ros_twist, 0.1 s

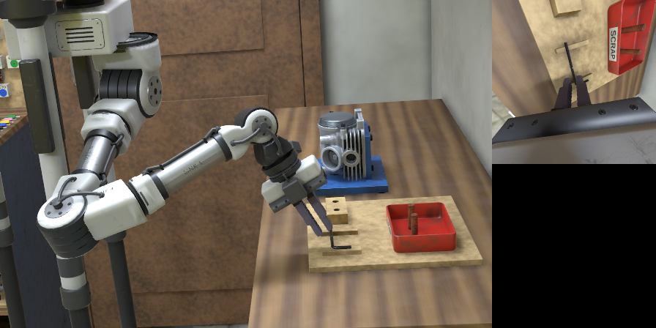R 607 -194 56, 48 0 -88, 88 3 47, 11. Base. Camera 628 -1573 657, -10 94 -32, 99 8 -8

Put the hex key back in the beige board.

twist: {linear: {x: 0.002, y: -0.008, z: 0.021}, angular: {x: 0.00, y: 0.00, z: 0.00}}
gripper: {position: 0.051}
cmd_vel: {linear: {x: 0.000, y: 0.000}, angular: {z: 0.00}}
